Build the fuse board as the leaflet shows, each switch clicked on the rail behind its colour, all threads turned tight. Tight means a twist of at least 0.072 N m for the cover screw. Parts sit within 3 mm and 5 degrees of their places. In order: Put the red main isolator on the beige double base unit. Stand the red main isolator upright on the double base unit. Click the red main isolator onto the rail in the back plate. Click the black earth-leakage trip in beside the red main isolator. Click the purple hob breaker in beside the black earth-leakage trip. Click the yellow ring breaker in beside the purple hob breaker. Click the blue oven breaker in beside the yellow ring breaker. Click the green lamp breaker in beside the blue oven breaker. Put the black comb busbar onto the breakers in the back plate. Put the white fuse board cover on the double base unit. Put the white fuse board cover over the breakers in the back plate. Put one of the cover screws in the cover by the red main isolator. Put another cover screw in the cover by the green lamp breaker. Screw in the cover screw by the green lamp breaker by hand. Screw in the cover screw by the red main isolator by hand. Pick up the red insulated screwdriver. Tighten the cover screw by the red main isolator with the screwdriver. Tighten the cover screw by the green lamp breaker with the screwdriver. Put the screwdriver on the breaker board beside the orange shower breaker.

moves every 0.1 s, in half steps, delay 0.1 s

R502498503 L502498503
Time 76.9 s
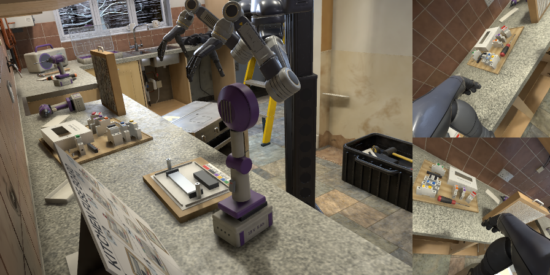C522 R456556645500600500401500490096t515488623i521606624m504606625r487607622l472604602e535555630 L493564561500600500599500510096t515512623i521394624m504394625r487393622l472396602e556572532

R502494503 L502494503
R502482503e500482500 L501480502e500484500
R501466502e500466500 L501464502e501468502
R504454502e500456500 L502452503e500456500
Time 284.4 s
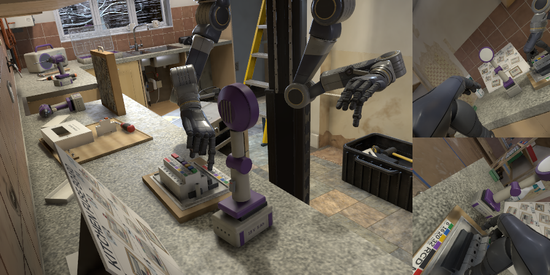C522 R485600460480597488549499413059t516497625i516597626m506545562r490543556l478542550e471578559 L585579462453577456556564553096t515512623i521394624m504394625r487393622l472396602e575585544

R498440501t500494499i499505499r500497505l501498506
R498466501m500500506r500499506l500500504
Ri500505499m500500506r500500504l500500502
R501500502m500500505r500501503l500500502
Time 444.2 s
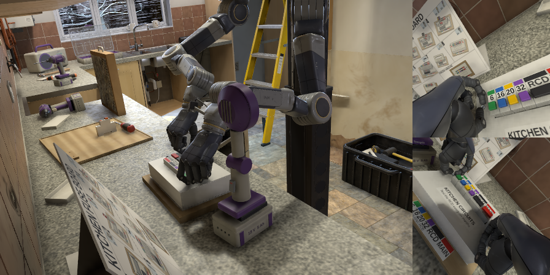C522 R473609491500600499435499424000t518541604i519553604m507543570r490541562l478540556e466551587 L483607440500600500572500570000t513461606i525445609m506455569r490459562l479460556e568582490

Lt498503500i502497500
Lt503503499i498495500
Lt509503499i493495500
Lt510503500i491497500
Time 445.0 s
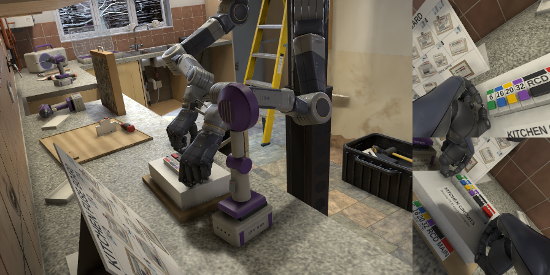C522 R473609491500600499435499424000t518541604i519553604m507543570r490541562l478540556e466551587 L483608440500600500572500570002t520465605i518441608m506455569r490459562l479460556e568582490

Lt498494498
hold
Lt498494497
Lt498494497i503507496
Lt497493497i503507497
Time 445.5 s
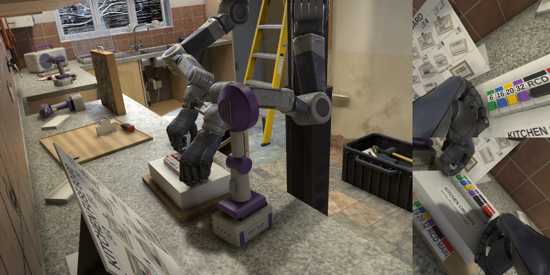C522 R473609491500600499435499424000t518541604i519553604m507543570r490541562l478540556e466551587 L483608440500600500572500570000t518462606i518444609m506455569r490459562l479460556e568582490

hold
Lt498492497i501508497
hold
Lt499492497i500508497
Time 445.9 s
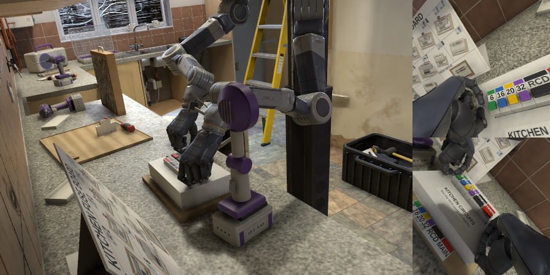C522 R473609491500600499435499424000t518541604i519553604m507543570r490541562l478540556e466551587 L483608440500600500572500570000t515462606i523444609m506455569r490459562l479460556e568582490

Lt496499499i502501499
Lt494501499i503499499
Lt495502499i502498500
Lt500504499i499496500
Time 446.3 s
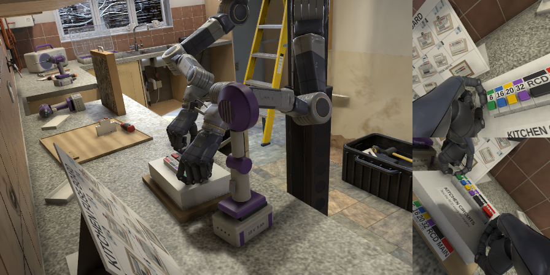C522 R473609491500600499435499424000t518541604i519553604m507543570r490541562l478540556e466551587 L483608440500600500572500570000t510461606i527446608m506455569r490459562l479460556e568582490

Lt506504499i495495500
Lt510503500i491495500
Lt510502500i493498500
Lt505499500i496502500
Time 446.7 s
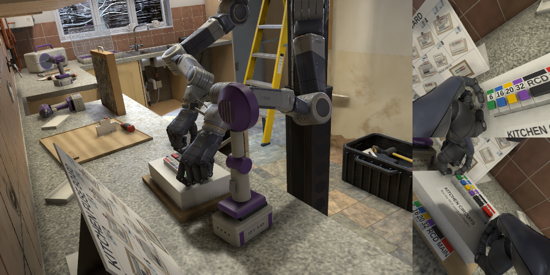C522 R473609491500600499435499424000t518541604i519553604m507543570r490541562l478540556e466551587 L483608440500600500572500570002t512465605i524441608m506455569r490459562l479460556e568582490

Lt502495499i500506499
Lt500492498i501509498
Lt499493499i501508498
hold
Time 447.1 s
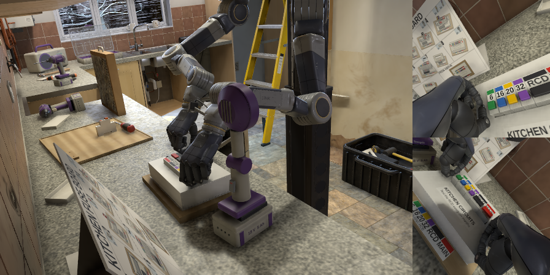C522 R473609491500600499435499424000t518541604i519553604m507543570r490541562l478540556e466551587 L483608440500600500572500570000t520463605i519443608m506455569r490459562l479460556e568582490

Lt498495498
Lt499494497i502507497
Lt498494497
Li502507497
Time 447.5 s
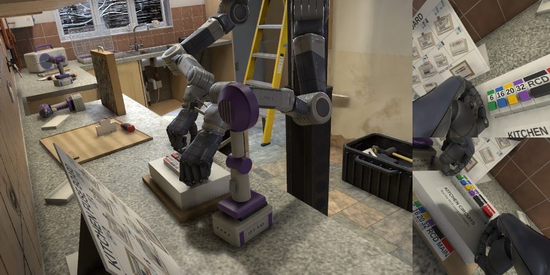C522 R473609491500600499435499424000t518541604i519553604m507543570r490541562l478540556e466551587 L483608440500600500572500570000t518462606i519444609m506455569r490459562l479460556e568582490

Li502507496
Lt499493496
Li501507497
Lt497500499i501501500
